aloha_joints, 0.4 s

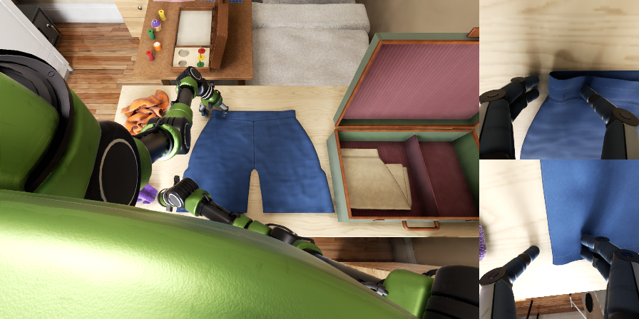R joints -80 16 61 25 -45 139, 145 305 18, 0 -1 -100, 31 -95 1, 60, tips 0 -38 145, 12 39 147, -12 39 147. L joints 22 28 43 41 -79 73, 583 349 18, 0 -1 -100, 28 -96 1, 61, tips 0 40 146, 12 -37 147, -12 -37 147. Torso joints 759. Base. Head 22 69. Camera 83 22 939, 33 13 -93, 37 -93 0
[0.389, 0.485, 0.757, 0.719, -1.386, 1.278, 0.48, 0.000, 0.040, 0.146, 0.012, -0.037, 0.147, -0.012, -0.037, 0.147, -1.389, 0.286, 1.069, 0.443, -0.778, 2.419, 0.48, 0.000, -0.038, 0.145, 0.012, 0.039, 0.147, -0.012, 0.039, 0.147, 0.759, 0.000, 0.000, 0.000, 0.382, 1.201]

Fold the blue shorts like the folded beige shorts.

[0.387, 0.488, 0.748, 0.710, -1.376, 1.279, 0.38, 0.000, 0.034, 0.146, 0.012, -0.029, 0.147, -0.012, -0.029, 0.147, -1.388, 0.284, 1.064, 0.454, -0.767, 2.409, 0.38, 0.000, -0.031, 0.145, 0.012, 0.033, 0.147, -0.012, 0.033, 0.147, 0.759, 0.000, 0.000, 0.000, 0.381, 1.201]
